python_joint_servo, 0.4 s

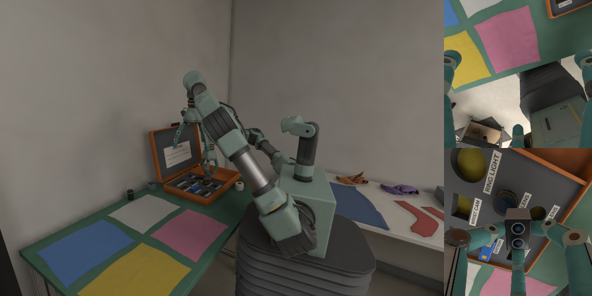R joints 116 49 -109 89 -109 112 18, 522 -326 125, 0 1 -100, -96 30 0, 33, tips 0 -24 146, 22 12 147, -20 12 146. L joints 142 0 -108 51 -95 142 -94, 453 -1 396, 0 0 -100, 0 -100 0, 142, tips 0 82 147, 71 -41 147, -71 -41 147. Torso joints 262. Base. Camera 92 736 622, 30 -91 -28, -95 -32 4
right.servo_j([2.033, 0.849, -1.896, 1.549, -1.909, 1.955, 0.318])
right.gripper.move(0.033)
right.move_thumb(0.000, -0.024, 0.146)
right.move_index(0.022, 0.012, 0.147)
right.move_middle(-0.020, 0.012, 0.146)
left.servo_j([2.470, -0.002, -1.893, 0.882, -1.652, 2.482, -1.646])
left.gripper.move(0.142)
left.move_thumb(0.000, 0.082, 0.147)
left.move_index(0.071, -0.041, 0.147)
left.move_middle(-0.071, -0.041, 0.147)
torso.move(0.262)
base.move(0.000, 0.000, 0.000)

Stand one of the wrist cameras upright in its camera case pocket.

right.servo_j([1.935, 0.609, -1.892, 1.085, -1.908, 1.957, 0.413])
right.gripper.move(0.018)
right.move_thumb(0.000, -0.013, 0.142)
right.move_index(0.008, 0.001, 0.140)
right.move_middle(-0.010, 0.006, 0.142)
left.servo_j([2.471, -0.002, -1.893, 0.883, -1.652, 2.483, -1.645])
